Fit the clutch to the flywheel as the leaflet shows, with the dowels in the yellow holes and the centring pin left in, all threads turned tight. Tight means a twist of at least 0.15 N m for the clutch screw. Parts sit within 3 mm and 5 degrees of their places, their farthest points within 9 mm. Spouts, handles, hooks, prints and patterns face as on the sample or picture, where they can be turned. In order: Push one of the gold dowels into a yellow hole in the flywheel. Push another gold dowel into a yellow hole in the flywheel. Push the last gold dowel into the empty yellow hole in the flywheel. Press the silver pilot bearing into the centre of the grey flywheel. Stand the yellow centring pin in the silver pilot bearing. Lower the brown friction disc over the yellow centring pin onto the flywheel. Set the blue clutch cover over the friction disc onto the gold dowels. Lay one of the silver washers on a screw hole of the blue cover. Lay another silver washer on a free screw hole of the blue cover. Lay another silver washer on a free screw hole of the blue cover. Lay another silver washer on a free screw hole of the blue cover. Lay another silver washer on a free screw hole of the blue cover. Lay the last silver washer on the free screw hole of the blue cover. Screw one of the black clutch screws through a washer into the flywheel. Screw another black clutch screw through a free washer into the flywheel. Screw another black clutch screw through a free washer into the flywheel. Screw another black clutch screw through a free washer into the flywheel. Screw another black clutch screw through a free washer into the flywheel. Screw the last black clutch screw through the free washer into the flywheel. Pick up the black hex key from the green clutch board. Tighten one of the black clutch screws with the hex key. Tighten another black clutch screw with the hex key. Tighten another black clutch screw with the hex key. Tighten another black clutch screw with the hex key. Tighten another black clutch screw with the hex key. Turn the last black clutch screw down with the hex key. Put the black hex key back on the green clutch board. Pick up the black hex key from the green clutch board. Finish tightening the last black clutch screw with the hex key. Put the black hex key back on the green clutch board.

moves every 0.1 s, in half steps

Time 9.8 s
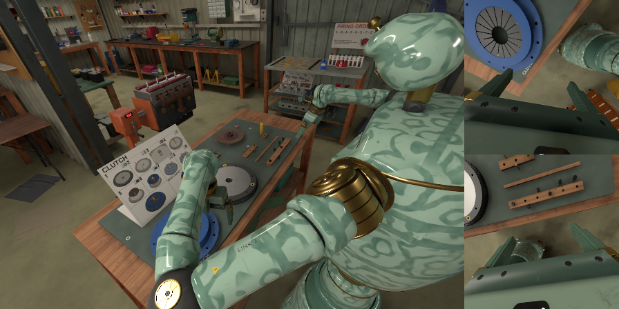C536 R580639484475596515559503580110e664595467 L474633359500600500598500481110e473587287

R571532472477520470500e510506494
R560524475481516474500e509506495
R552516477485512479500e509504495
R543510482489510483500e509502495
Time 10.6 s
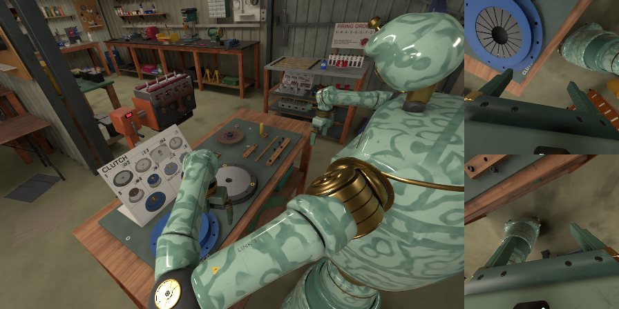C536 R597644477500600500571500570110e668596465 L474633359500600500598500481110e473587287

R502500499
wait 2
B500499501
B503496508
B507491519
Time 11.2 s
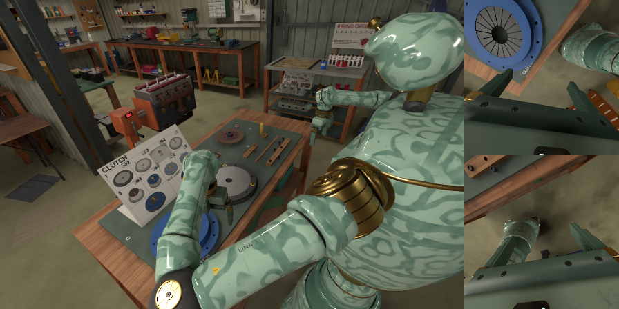C536 R596644477500600500570500571110e667596466 L474633358500600500598500482110e474587286

B511485531
B515480543
B519476553
B522472560
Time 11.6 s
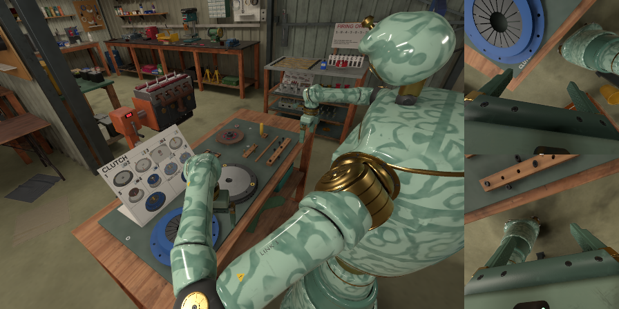C536 R582644487500600500561500579110e653596484 L476633353500600500600500494110e485587282

B525469566
B527467572
B528466575
B528466576
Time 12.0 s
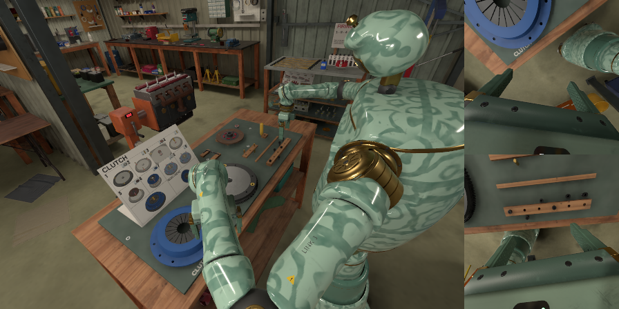C536 R555645499500600500542500591110e626596512 L481633346500600500599500516110e505587278

B528466575
B527467571
B525470566
B521473559
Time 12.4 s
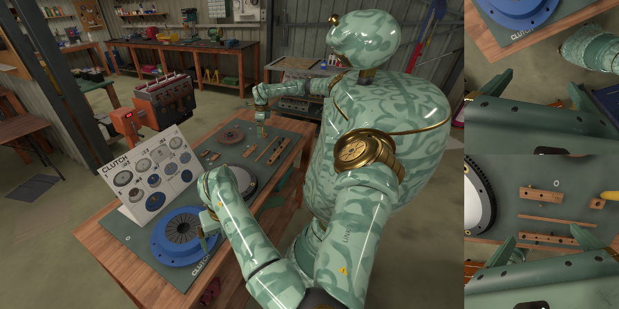C536 R529645504500600500524500597110e592596533 L486633340500600500594500535110e525587278

B518476551
B515481540
B511486529
B506492518
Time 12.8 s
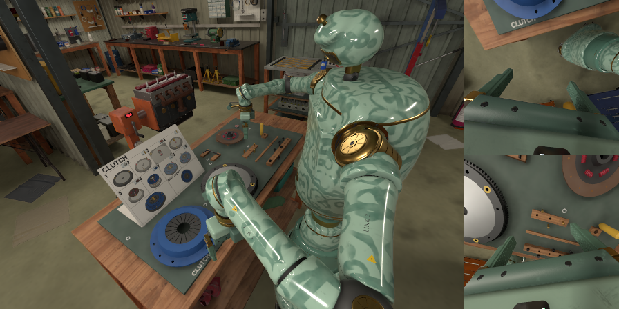C536 R508645505500600500509500600110e570596541 L491633336500600500587500549110e537587280

B502497507
hold
hold
hold
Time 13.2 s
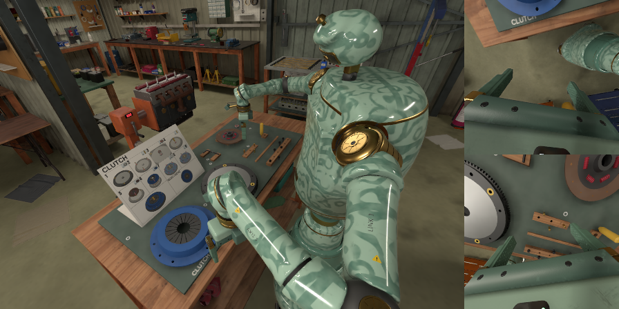C536 R507644504500600500507500600110e568596542 L492633335500600500587500550110e539587280

R498502501500500500460
R498514501500500500460
R500528503500500500460
R498548504500500500460
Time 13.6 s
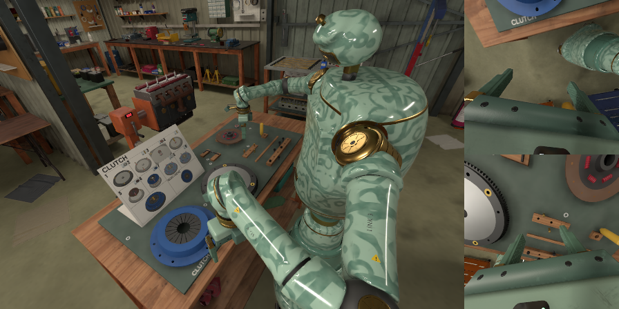C536 R507648505500600500507500600063e568598542 L492633335500600500587500550110e539587280

R495566507500502500460
R496568508
R498562507
R498546504503500500500
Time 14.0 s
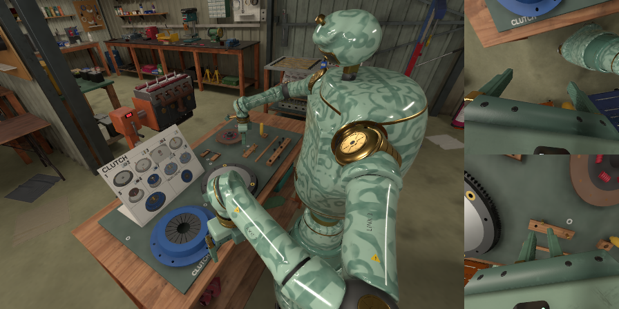C536 R506661506500600500508500600023e569604539 L492633335500600500587500550110e539587280

R500530503
R498514501
hold
hold
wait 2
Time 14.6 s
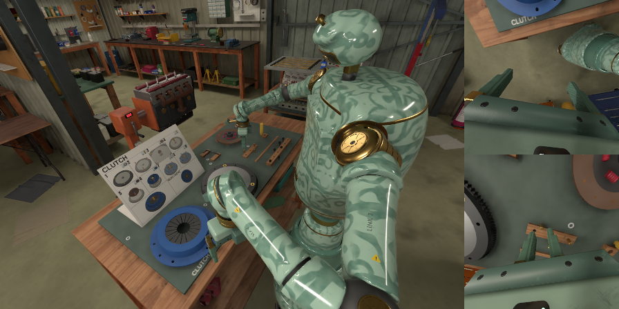C536 R506666507500600501508499600023e569606538 L492633335500600500587500550110e539587280

R501516502
R501534502
R502536499
R502530499
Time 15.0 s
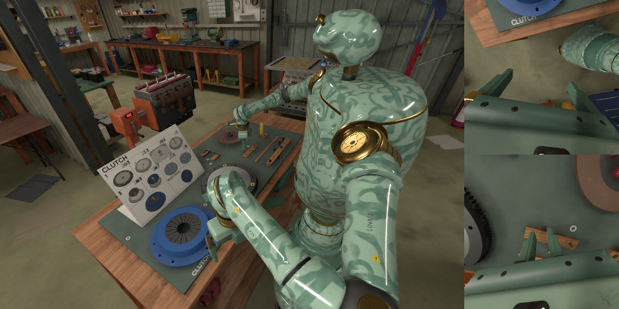C536 R506672507501600501508499600023e570609537 L492633335500600500587500550110e539587280

R500522500
R500514500
hold
hold
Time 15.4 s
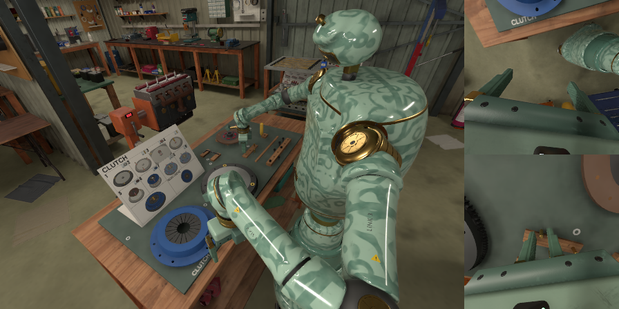C536 R506676507500600501508499600023e570610537 L492633335500600500587500550110e539587280

R500500500500500500477
hold
hold
hold
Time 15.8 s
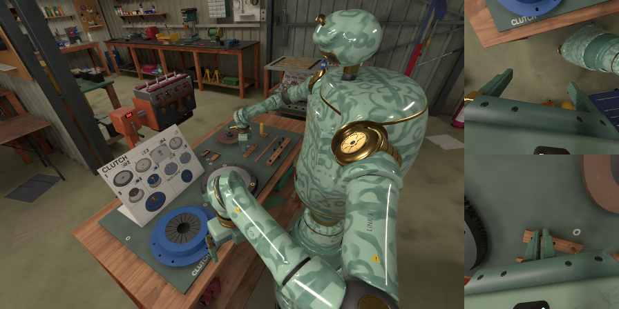C536 R506676507501600501508499600007e570610536 L492633335500600500587500550110e539587280

hold
hold
R502486499
R500472497
R501460492
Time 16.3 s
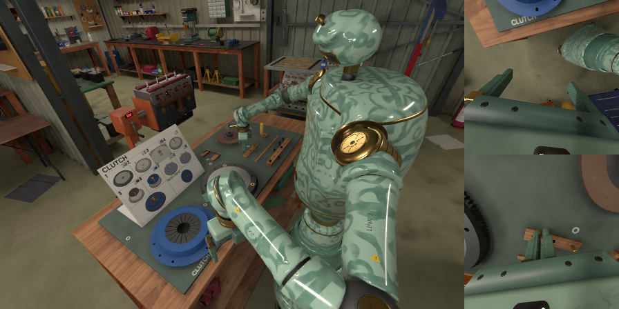C536 R506674507500600501508499600007e570609537 L492633335500600500587500550110e539587280

R502456480
R506458451
R508464420
R510470403
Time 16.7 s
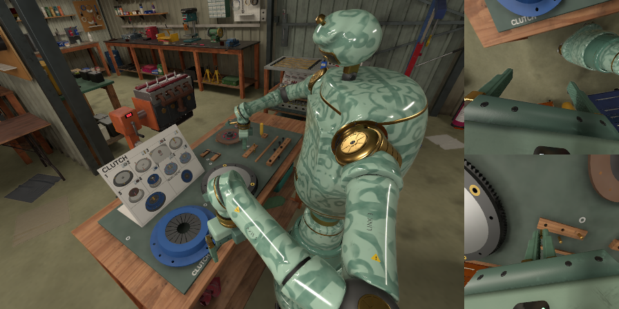C536 R507664496500600502508498600007e565608536 L492633335500600500587500550110e539587280

R510474394e449522467
R509478393e444526458
R509484393
R511488392
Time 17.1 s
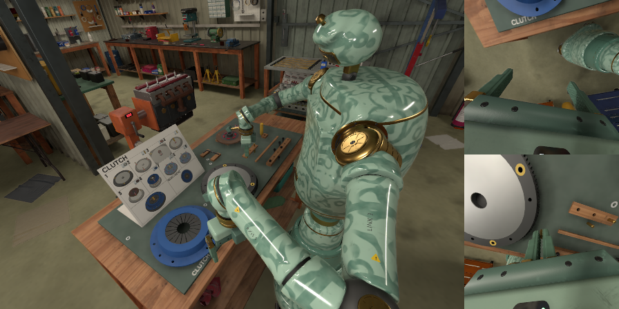C536 R508660473500600502508498600007e552612528 L492633335500600500587500550110e539587280

R512492393
R512496393
R510500394497500500500e445518429
R508508407e459522430
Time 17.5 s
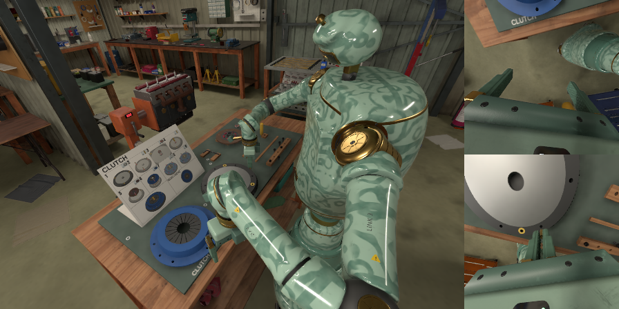C536 R510659452500600502508498600007e538615513 L492633335500600500587500550110e539587280

R508516423e471522438
R506526451
R505532478
R502520493
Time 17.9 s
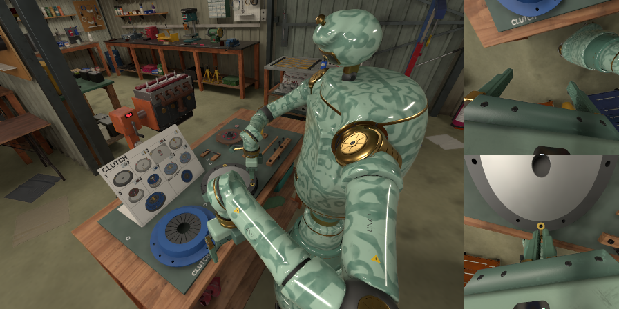C536 R511664437501600501508499600007e535620503 L492633335500600500587500550110e539587280

hold
hold
R498508501
R498516501
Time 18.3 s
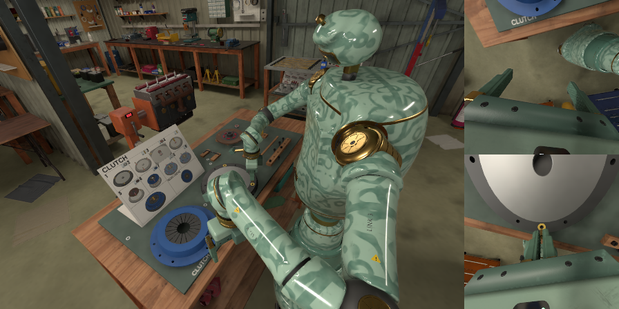C536 R511666437501600501508499600007e536621503 L492633335500600500587500550110e539587280

R500516500
R502514499
R500510500
R500506500
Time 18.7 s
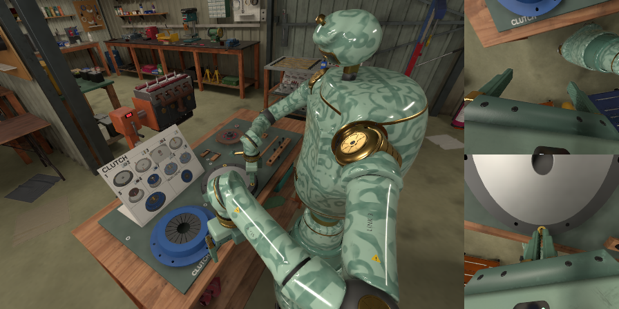C536 R511669437501600501508499600007e537623502 L492633335500600500587500550110e539587280

R501506502
R501506502
R500508500
R500510500
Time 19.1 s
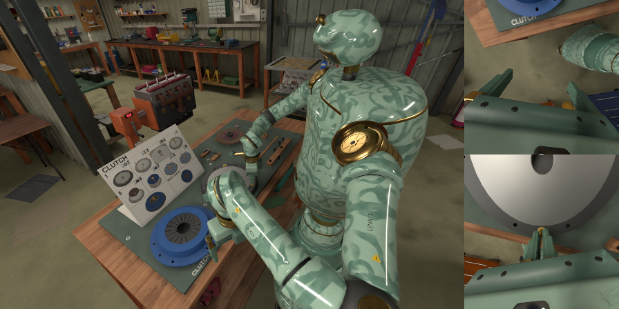C536 R511670437501600501508499600007e538623502 L492633335500600500587500550110e539587280

R501512502
R500514503
R500514503
hold
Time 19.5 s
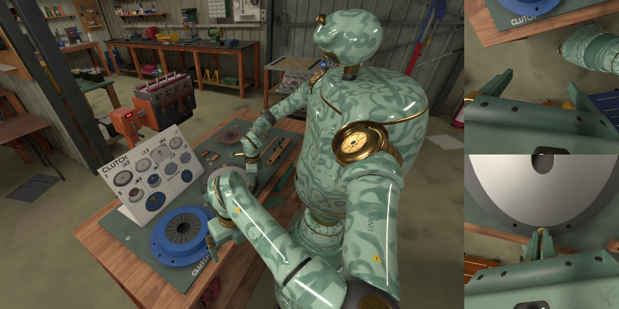C536 R511671437500600500508500600007e538624502 L492633335500600500587500550110e539587280

hold
R501506502503500500500
R501502502503500500510
R501500502500500500506
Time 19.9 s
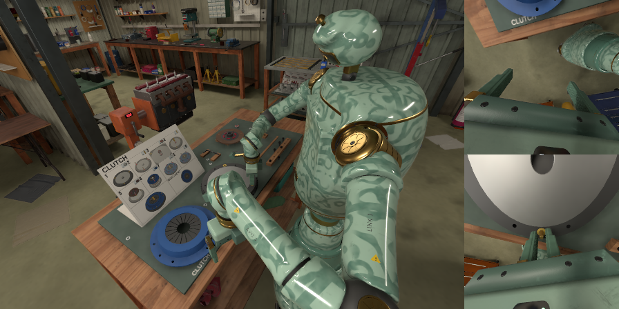C536 R511671437500600501508499600015e538624502 L492633335500600500587500550110e539587280

R501496502
R502484499
R502474499e492490499
R502482499
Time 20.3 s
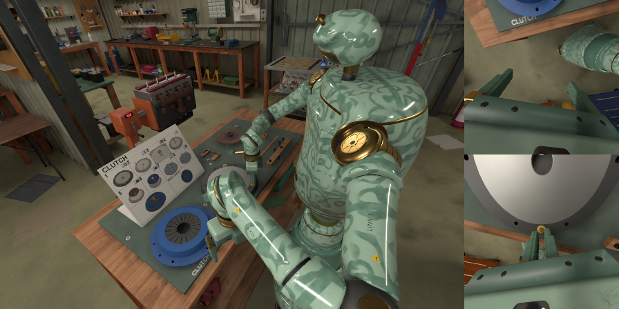C536 R511668437500600501508499600013e537622503 L492633335500600500587500550110e539587280

R500494500
hold
R500498500500500500487
hold
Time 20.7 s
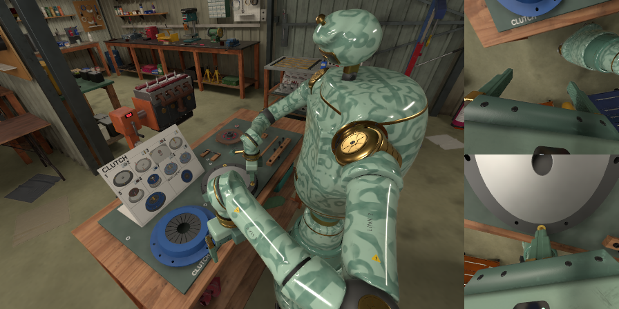C536 R511668437500600501508499600000e537622503 L492633335500600500587500550110e539587280

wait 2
R500500500
R501506502
R501512502
R501512502
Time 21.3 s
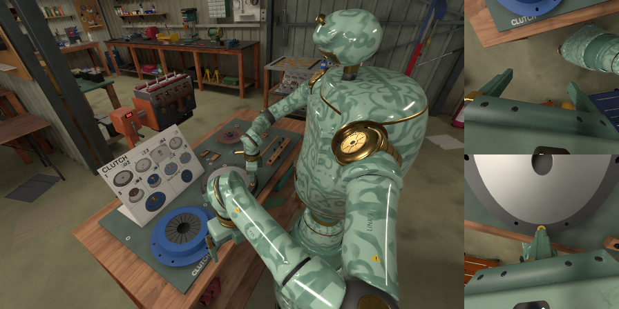C536 R511668437500600501508499600000e537623503 L492633335500600500587500550110e539587280

R501514502502502499500
R501518504
R501522504
R501524504
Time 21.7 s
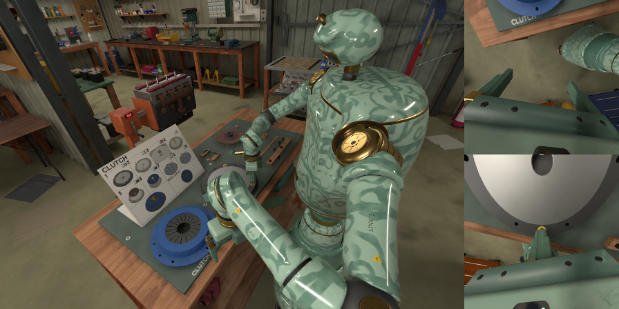C536 R511669437500600501509499600000e537623502 L492633335500600500587500550110e539587280

R504526505
R502528506
R502530506
R502532506
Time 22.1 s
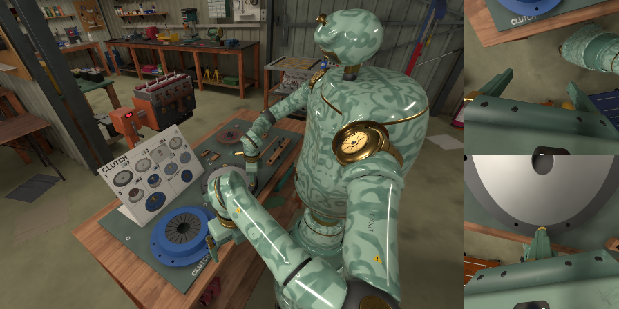C536 R511670437500600501509499600000e538623502 L492633335500600500587500550110e539587280

R502534506
hold
R502528506
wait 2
R503520503
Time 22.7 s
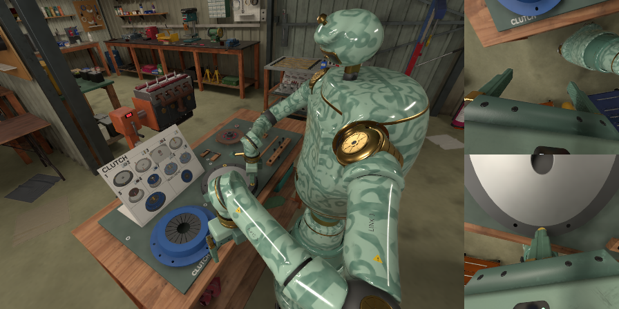C536 R511671437500600500509500600000e538624502 L492633335500600500587500550110e539587280

R503512503
R501504502
R503496503500498500522
R502480509
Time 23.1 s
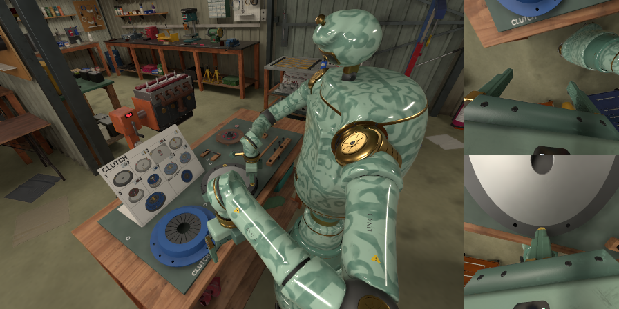C536 R511670437501600501508499600000e538623503 L492633335500600500587500550110e539587280

R504468520
R506470547e513480544
R509476576e533482564
R513482593e549480577
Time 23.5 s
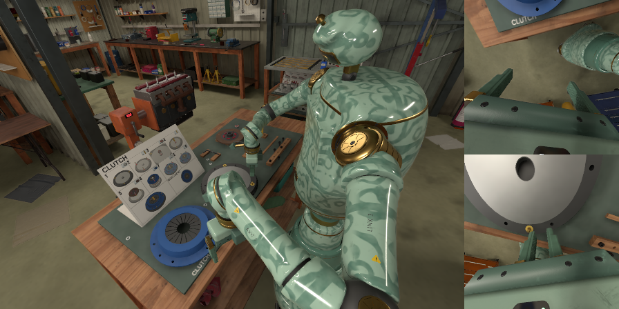C536 R512664447500600501508499600022e541619512 L492633335500600500587500550110e539587280

R513488599
R513494602
R513498602
R513500602
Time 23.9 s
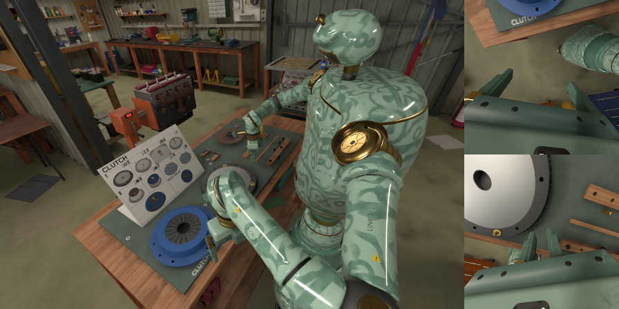C536 R515662469500600500508500600022e555613529 L492633335500600500587500550110e539587280

R513504602
R513510602e577470548
R513512599
R513514596
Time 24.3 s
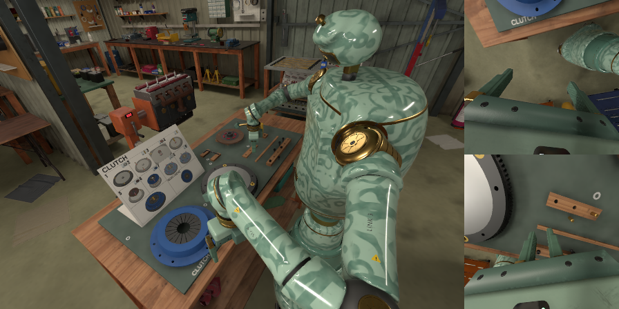C536 R519663492501600501508499600022e572605540 L492633335500600500587500550110e539587280

R511516588
R509514566
R506510545
R502504521
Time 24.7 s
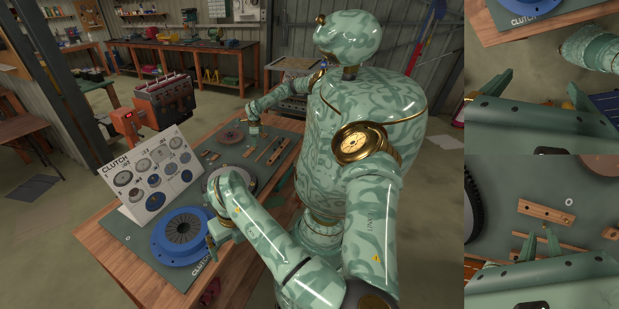C536 R520666506500600501508499600022e580598544 L492633335500600500587500550110e539587280

R500500506
hold
hold
R502518499
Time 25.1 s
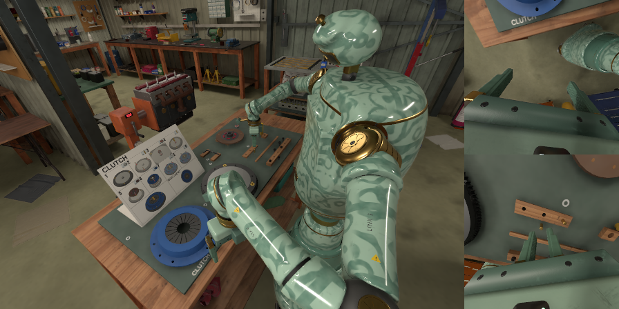C536 R520667508500600501508499600022e581598544 L492633335500600500587500550110e539587280

R503534497
R502538499
R500532500
R502522499
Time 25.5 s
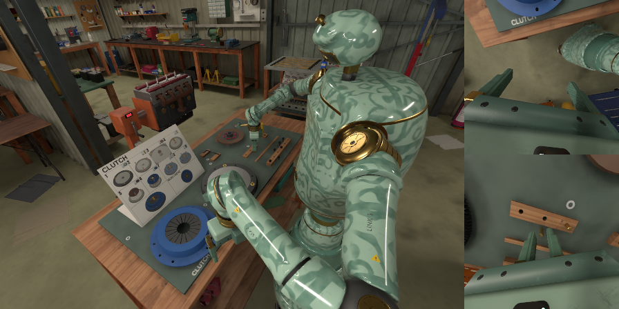C536 R521675508501600501508499600022e580602543 L492633335500600500587500550110e539587280

R502514499
hold
hold
R500498500501500502478
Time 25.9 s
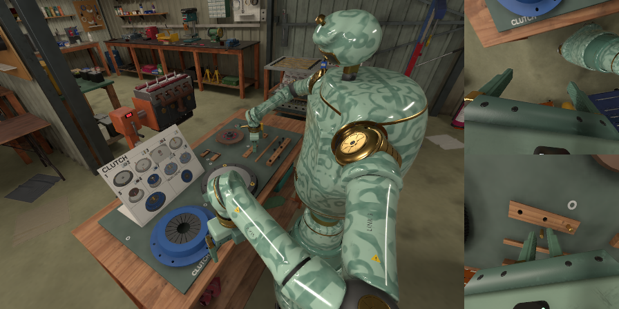C536 R521676508500600501508499600022e580603542 L492633335500600500587500550110e539587280

hold
hold
hold
hold
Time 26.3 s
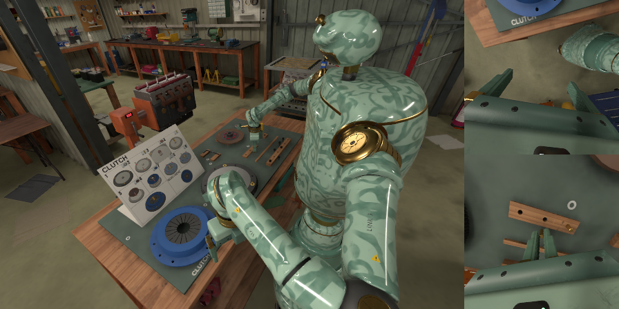C536 R521676508500600502508498600007e580603542 L492633335500600500587500550110e539587280

hold
hold
hold
R500488500
R500474500
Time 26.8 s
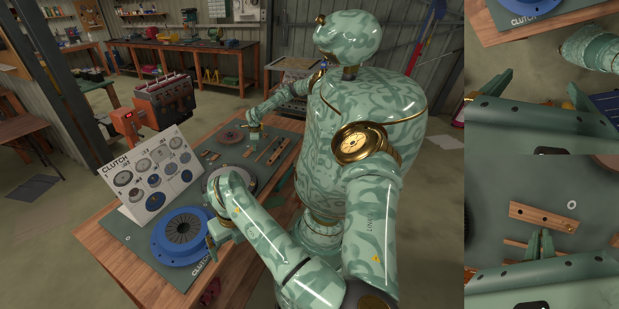C536 R521675508500600502508498600007e580602542 L492633335500600500587500550110e539587280

R496464495
R488458489
R465458474
R444464455
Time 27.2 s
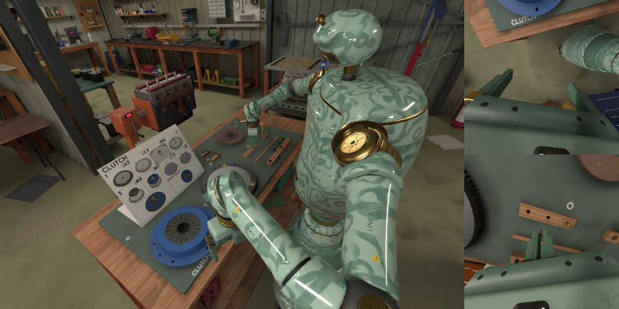C536 R517666505500600501508499600007e577601542 L492633335500600500587500550110e539587280

R430470444
R424474438
R422478435
R420484436498500501500
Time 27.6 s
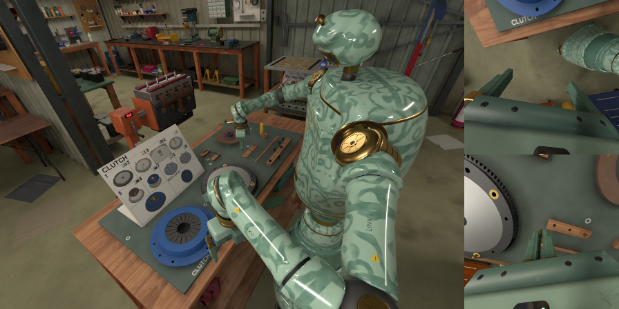C536 R500661492501600501508499600007e558608533 L492633335500600500587500550110e539587280

R420490436
R422494438
R432504445e439516437
R446514454
